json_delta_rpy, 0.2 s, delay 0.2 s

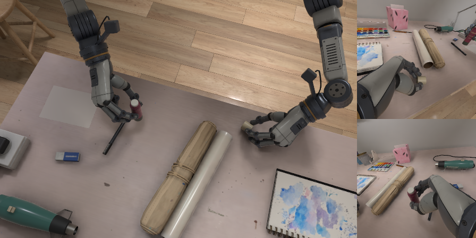R 528 -3 860, 2 72 -69, 100 -4 -1, 19, tips 15 30 125, 24 63 125, 6 64 125, -10 43 56, -22 42 51. L 450 300 777, -8 -70 -71, -99 11 0, 16, tips 15 -30 124, 24 -60 126, 6 -63 125, -10 -42 56, -22 -42 51. Camera 794 177 1511, -39 -10 -92, -29 96 2

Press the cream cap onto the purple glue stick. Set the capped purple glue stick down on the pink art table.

{"right": {"grip": 0.04}, "left": {"position": {"x": 0.0, "y": 0.0, "z": -0.5}, "grip": 0.02}}
